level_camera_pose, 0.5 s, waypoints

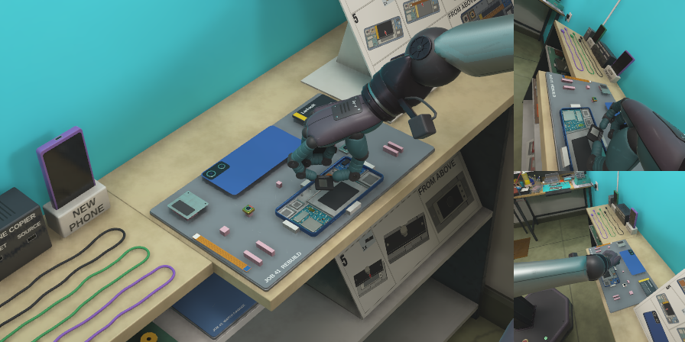R 43 797 915, -18 98 0, -98 -18 -6, 11, tips 18 28 106, 17 65 108, 6 43 69, -10 41 61, -21 40 55. Camera 834, -4 64 76, 100 6 0
R511699479482598500402482494011t500500500i500500500m500500500r500500500l500500500

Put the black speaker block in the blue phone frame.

R524700485492600498412494548009t500500499i501497499m500500499
